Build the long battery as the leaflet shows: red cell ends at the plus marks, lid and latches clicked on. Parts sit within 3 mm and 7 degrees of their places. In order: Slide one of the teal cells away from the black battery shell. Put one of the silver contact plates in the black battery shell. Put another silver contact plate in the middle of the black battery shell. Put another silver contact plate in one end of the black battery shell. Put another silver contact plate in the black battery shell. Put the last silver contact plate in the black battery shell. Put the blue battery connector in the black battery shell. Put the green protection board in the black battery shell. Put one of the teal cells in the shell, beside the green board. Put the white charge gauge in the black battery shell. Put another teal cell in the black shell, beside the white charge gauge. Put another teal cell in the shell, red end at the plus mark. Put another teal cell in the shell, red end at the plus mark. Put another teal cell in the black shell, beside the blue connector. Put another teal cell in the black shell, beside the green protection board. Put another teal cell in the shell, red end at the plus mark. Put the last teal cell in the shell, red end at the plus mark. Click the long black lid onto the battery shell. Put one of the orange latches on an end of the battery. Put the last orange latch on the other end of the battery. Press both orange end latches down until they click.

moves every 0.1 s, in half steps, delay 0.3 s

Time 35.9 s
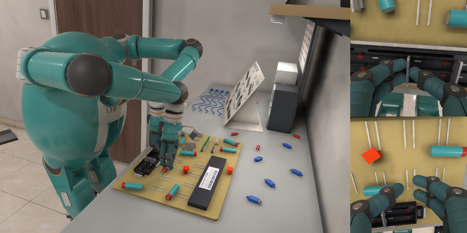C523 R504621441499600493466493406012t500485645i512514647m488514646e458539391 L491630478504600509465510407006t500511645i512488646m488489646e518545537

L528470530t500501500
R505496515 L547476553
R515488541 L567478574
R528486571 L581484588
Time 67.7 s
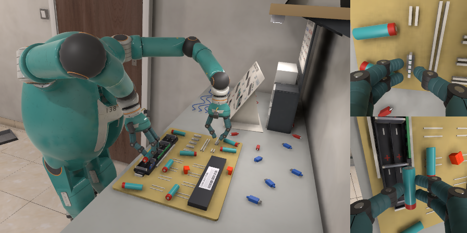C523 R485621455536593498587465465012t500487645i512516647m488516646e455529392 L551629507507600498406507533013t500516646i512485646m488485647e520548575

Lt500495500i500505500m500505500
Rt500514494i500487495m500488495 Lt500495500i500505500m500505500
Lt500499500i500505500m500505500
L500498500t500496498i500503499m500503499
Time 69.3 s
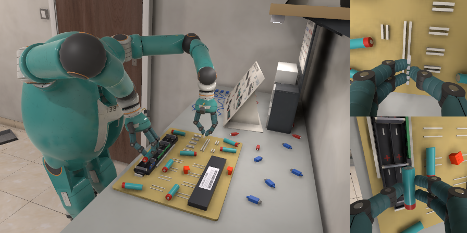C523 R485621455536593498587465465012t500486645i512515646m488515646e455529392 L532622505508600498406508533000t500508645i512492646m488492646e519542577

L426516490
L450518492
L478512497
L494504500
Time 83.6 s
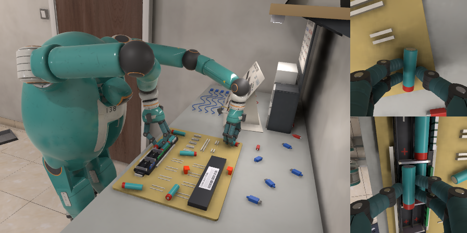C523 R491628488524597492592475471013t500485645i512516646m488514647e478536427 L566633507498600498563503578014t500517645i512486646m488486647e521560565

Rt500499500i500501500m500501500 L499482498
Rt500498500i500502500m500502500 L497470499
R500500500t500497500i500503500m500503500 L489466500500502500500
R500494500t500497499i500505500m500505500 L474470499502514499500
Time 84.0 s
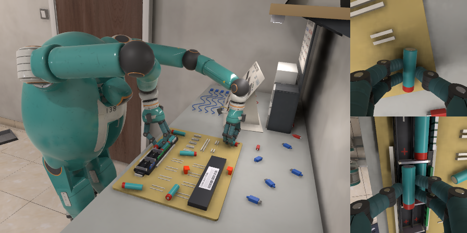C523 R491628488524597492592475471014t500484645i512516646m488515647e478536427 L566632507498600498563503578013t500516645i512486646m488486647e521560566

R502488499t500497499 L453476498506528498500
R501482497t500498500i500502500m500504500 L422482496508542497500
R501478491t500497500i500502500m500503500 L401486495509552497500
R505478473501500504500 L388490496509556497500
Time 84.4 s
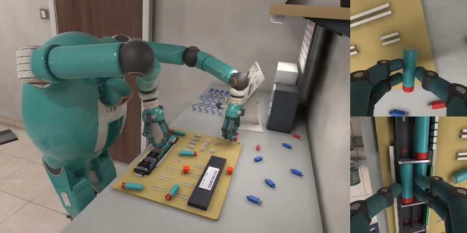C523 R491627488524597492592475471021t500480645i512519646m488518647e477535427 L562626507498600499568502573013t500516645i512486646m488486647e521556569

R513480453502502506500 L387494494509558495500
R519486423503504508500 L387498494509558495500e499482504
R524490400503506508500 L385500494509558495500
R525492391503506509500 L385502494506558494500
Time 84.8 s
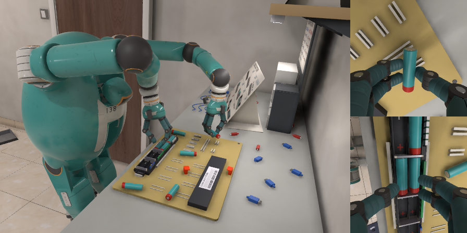C523 R492623484523597492593476471027t500477645i512522646m488522647e474532420 L540623506503600506590495542013t500516645i512486646m488486647e520552575

R525496391503506509500 L387506494505556492500
R527500391503506509500e444496427 L395510497505554492500
R528502390503506509500e445498437 L405512496504548494500
R528504390503504508500e448506444 L428514496502536495500
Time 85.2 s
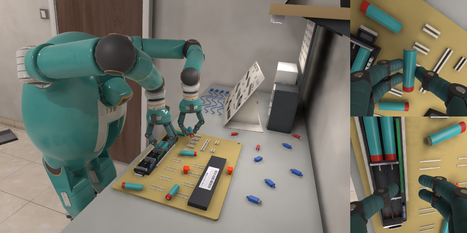C523 R498620463516598494593482466028t500477645i512522646m488522647e463531401 L516623505512599508599488499013t500516645i512486646m488486647e521550573

R527508391505504507500e453512451 L453514498501524497500
R525512398505506507500e461514463 L475508501500512500500
R522514407503506508500
R517512430502504506500
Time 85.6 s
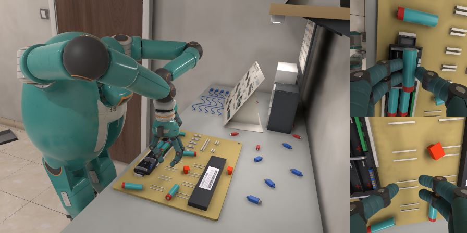C523 R504621439510599496592489463028t500477645i512522646m488522647e452532388 L498625504520598505593483468013t500516645i512486646m488486647e521553566

R511516454501502504500 L500502500
R506510476
hold
hold
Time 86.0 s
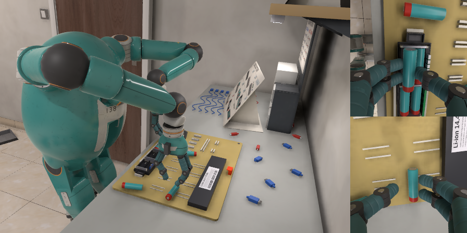C523 R508624421505600499591495459028t500477645i512522646m488522647e448535384 L496626504520598504592483465013t500516645i512486646m488486647e521553566

hold
R498510501 L500504500500502500500
R498522501 L499508498498504501500
R498528501 L499510496
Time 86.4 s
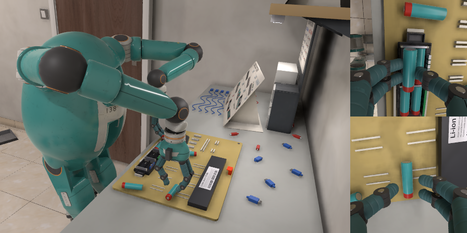C523 R508625419505600499591495459028t500477645i512522646m488522647e447535384 L496626504519598504592483465013t500516645i512486646m488486647e521553566

R500524500t500503500i500496500m500496500 L499508496
R500518500m500495500 L499506498496500501500
R500512500t500504500i500496500m500495500 L500506500492500503500
Rt500504501i500496500m500495500 L501504504489500504500
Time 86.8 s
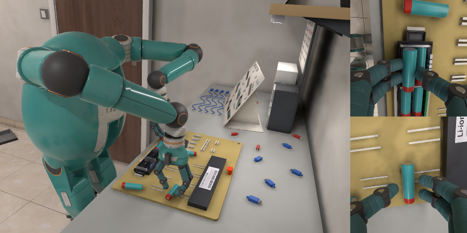C523 R508630419505600499591495459027t500478645i512521646m488521647e448538384 L496628503519598503592483464013t500516645i512486646m488486647e521554566

Ri500496500m500495500 L501504504487500505500
Rt500504500i500496500m500495500
Rt500501500i500496500m500500499
Rt500502499i500499500m500498499
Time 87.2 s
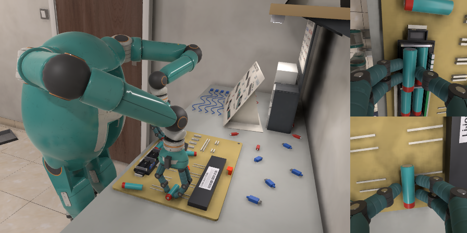C523 R508631419505600499591495459017t500482646i512517646m488516647e449539384 L496629504516599496592483465013t500516645i512486646m488486647e521556571

Rt500507498i500496499m500494498
R500500500t500514495i500492497m500489497 Lt500489496i500509497m500510496
R500492500t500517493i500488495m500486495 Lt500496499i500503499m500503499
R500484500 Lt500501500i500499500m500499500
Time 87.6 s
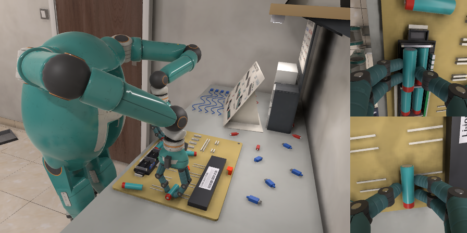C523 R508631419505600499591495459015t500483646i512515647m488515647e449539384 L496629504516599495592483465013t500516645i512486646m488486647e520556572

R499472503t500516493i500488495 Lt500502500i500498500m500498500
R496466508 L502500499t500504500i500497500m500497500
R488466521499498496500 L502494499t500505500i500497499m500497499
R475472537498498490500 L502486499
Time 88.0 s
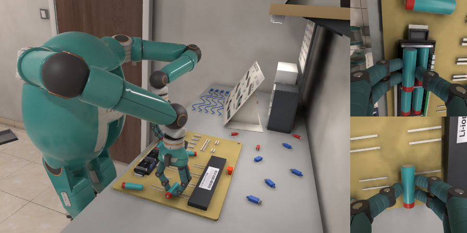C523 R508628420505600498591495459013t500484645i512515646m488514647e448537384 L496629504516599495592483465016t500517645i512484647m488484647e520556572

R459480557498496484500e487472498 L502478499t500502500i500498500m500497500
R449486576497496480500 L504474494500504500500t500502500i500497500m500497500
R443494584498496477500 L515474484501520502500
R443502584500496477500 L529478475502540506500m500498500e500472500
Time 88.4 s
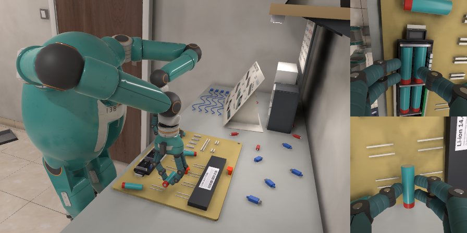C523 R503622427512599498591488461013t500484645i512515646m488514647e445532383 L497626503516599495592483465024t500521645i512481646m488481646e521554572

R446508579499496479500 L545484458506562511500
R451512571500496481500 L557492446509578512500
R464516553502498487500 L562500437510586509500
R477516536501498491500 L564506436511588507500
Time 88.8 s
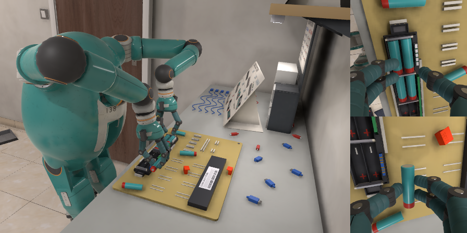C523 R491622445529596497589472464013t500484645i512515646m488514647e448532385 L502622498510599494580488441027t500523645i512479646m488478646e521549571

R489512517 L559512440512584504500
R496504506 L553518447513576502500
L540520458511558500500
R500500500 L527520473506538500500
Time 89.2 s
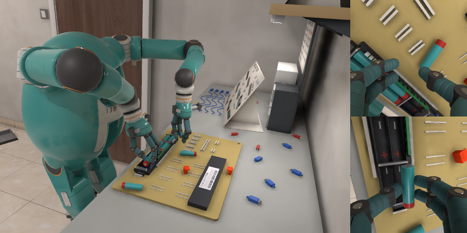C523 R485625454536593498587465465013t500484645i512515646m488514647e454537389 L515623485500600500530500404028t500523645i512478646m488478646e522550559

L513512489502520499500
hold
L500500500
hold
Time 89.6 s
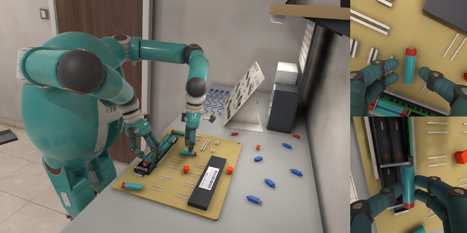C523 R485625454536593498587466465013t500484645i512515646m488514647e454537389 L522627479500600506499506400028t500523645i512478646m488478646e521552549

hold
R500500500499500498500
R500500500488500502500 L500506500
R501500502466500512500 L500516500499498498500
R501500502462500514500e565480579 L500524500
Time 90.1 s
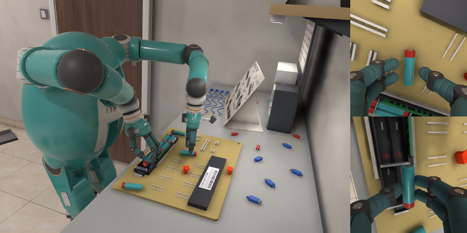C523 R485625454536593498587465465013t500484645i512515646m488514647e454537389 L522627479500600505498505400028t500523645i512478646m488478646e521552549

R501504502479500507500 L500528500
R500508500 L500524500t500496500i500504500m500505500
R500510500 L499516498
R501508502501500497500 L499506498m500505500
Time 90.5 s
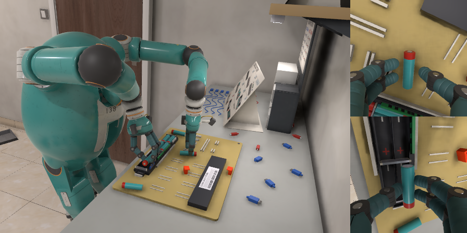C523 R485625454530593479590465472013t500484645i512515646m488514647e464534400 L522630479501600505499505400028t500523645i512478646m488478646e521555549

R501506502506500498500 Lt500496500i500504500m500505500
R500506500509498497500 L501502502m500505500
R499506498513500495500 Lt500496500i500504500m500505500
R499504496511500496500 Lt500501501i500504501m500500499
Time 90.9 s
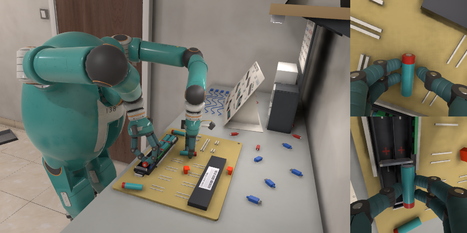C523 R485627454531593479589465472013t500484645i512515646m488514647e464536400 L522633478501600505499505400020t500520645i512482646m488483647e521556548

Lt500501500m500499499
Lt500495498i500503499m500506498
Lt500488495i500507496m500510497
Lt500483493i500510495m500513496
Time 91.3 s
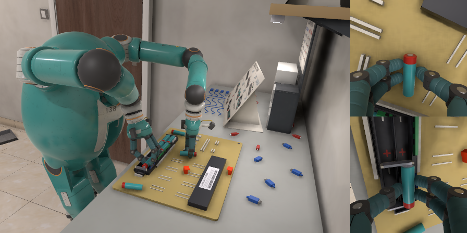C523 R485628454533593487588464470013t500484645i512515646m488514647e461538396 L522633478501600505499505400016t500518646i512485647m488485647e521556549

Rt500508497i500494498m500493498
Rt500499500i500499500m500499500 Li500510496
Rt500498500i500502500m500501500 Lt500485494
Rt500498500i500503500m500503500
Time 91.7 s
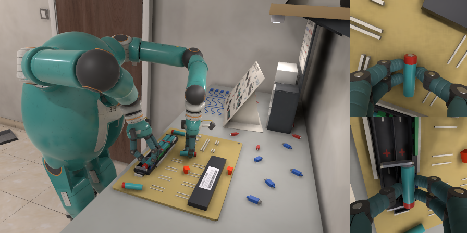C523 R485628454533593487589465470013t500484645i512515646m488514647e461538396 L522633478501600505499505400013t500517645i512486646m488487646e521556549

Rt500497500i500504500m500504500
Rt500496500i500504500m500506500
hold
hold
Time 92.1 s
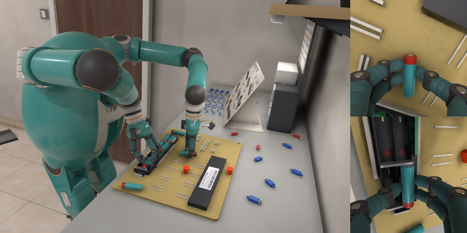C523 R485628454533593487589464470018t500481646i512517646m488516647e461538396 L522633478501600505499505400013t500517645i512486646m488487646e521556549

hold
hold
hold
hold
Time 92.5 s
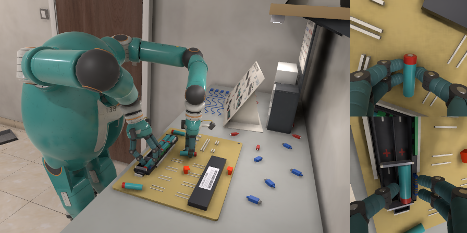C523 R485628454533593487589464470026t500478646i512520646m488521647e461538396 L522633478501600505499505400013t500517645i512486646m488487646e521556549

R500496500 L500496500
R500492500 L500488500
R499486498 L497476499
R498480494 L495468498
R496478489503512501500t500499500i500502501 L490468497503510501500
R494478479505532507500 L483474493505530502500
R492480460507556512500i500501500 L473480489509554501500
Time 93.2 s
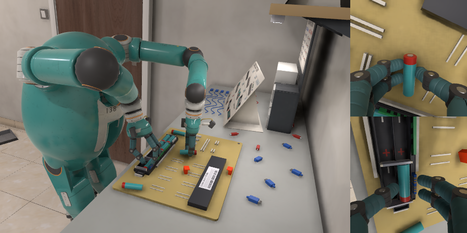C523 R485626453533593487588464470026t500478646i512520646m488521647e460535395 L521630478501600505499505400013t500517645i512486646m488486646e521554549

R485486442512578515500e460486466 L459484485513574500500m500513495
R481492430516592514500e444492452 L449488482515586499500
R481498424519594512500e432500446 L446492481516588496500
R482506426520590510500e425508446 L445496482514588493500e486480450
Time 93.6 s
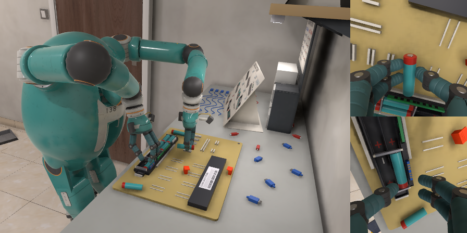C523 R483621447523596483577472443027t500477646i512522647m488521647e454532390 L517624477502600509471510405013t500517645i512486646m488487646e520550544

R482514432519586506500e423512451 L445500484514590491500e483480453
R484516444516572503500e433510462 L445500484511590490500e483482457
R488520462513550500500 L445506484509588490500e484486461
R494516477506528500500 L446510485507584489500
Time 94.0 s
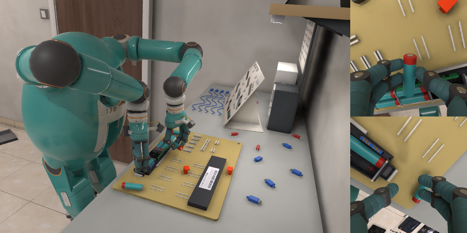C523 R479621431504599489524488404027t500477646i512521646m488521647e438533378 L505623473514598515419520445013t500517645i512486646m488487646e517547533

R498506490502512499500 L451510488504580488500
L461514491502566489500
L472514493501548491500
L483510495501528496500
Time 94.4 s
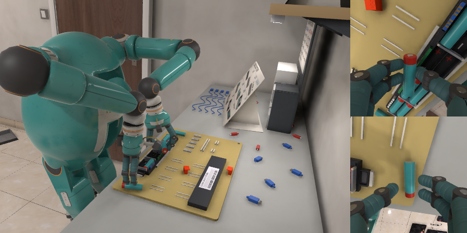C523 R477625423501600496491497400027t500477646i512521646m488521647e431535374 L494624469530595507405530506013t500517645i512486646m488487646e514544525

hold
L500502500500502500500
hold
Lt500486495
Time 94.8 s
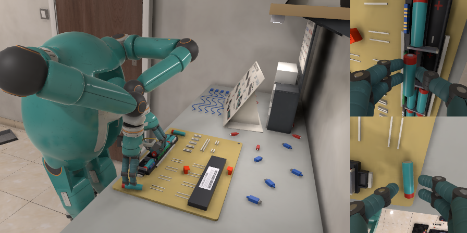C523 R477625423501600496490497401027t500477646i512521646m488521647e431535375 L489626468536593497413535535013t500517645i512486646m488487646e513544523

R500506500 L500498500491500503500
R498516501 L502496499474502509500
R498524501 L503500501472502510500
R500528500 L503504501485502505500
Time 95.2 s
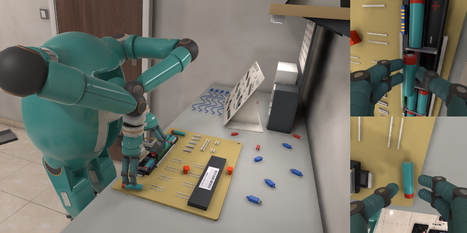C523 R477625423501600496491497401027t500477646i512521646m488521647e431535375 L489626468536593495413535535013t500517645i512486646m488487646e514544525

R500524500t500506499i500495500m500494499 L500508500
R499516498 L498506501
Rt500505500i500495500m500494500 L499504503
R500502500t500504500i500495500m500495500 L501504504
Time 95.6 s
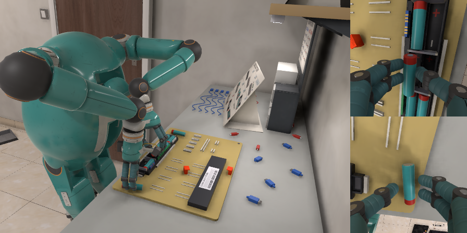C523 R477631424501600496491496401025t500478646i512521646m488520647e433538375 L490627468531593482412535531013t500517645i512486646m488487646e517546532

Rt500504500i500495500m500495500 L501506504
Rt500501500i500499500m500499500 L501506502506500498500
Rt500506498i500496498m500495498 L499506498509500497500
Rt500512495i500491496m500490496 L499506496513500495500
